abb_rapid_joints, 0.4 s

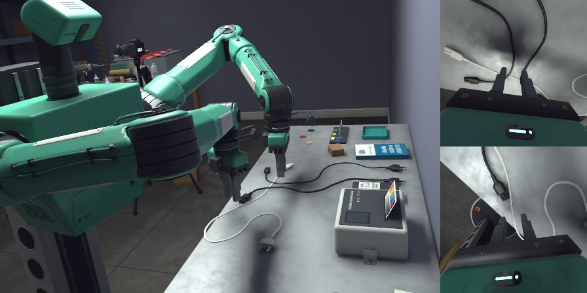R joints 99 -12 -96 99 -82 81 -138, 351 204 47, -1 0 -100, 93 -37 -1, 30. L joints -27 114 16 129 100 -67 61, 418 383 47, -1 -1 -100, 27 -96 1, 30. Torso joints 545. Camera 852 -615 498, -51 80 -31, 86 50 -12
T_ROB_R: MoveAbsJ [98.9,-11.6,-96.2,99.1,-82.5,80.7,-138.4], vmax, fine, tool0;
T_ROB_R: g_MoveTo 30.0;
T_ROB_L: MoveAbsJ [-26.7,114.0,16.3,128.7,100.1,-67.2,61.3], vmax, fine, tool0;
T_ROB_L: g_MoveTo 29.7;
Set_torso [545.5];

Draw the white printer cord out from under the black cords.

T_ROB_R: MoveAbsJ [96.6,-12.3,-98.9,98.7,-84.9,78.7,-138.0], vmax, fine, tool0;
T_ROB_R: g_MoveTo 22.0;
T_ROB_L: MoveAbsJ [-30.9,113.9,15.4,128.4,96.6,-63.8,59.4], vmax, fine, tool0;
T_ROB_L: g_MoveTo 21.7;
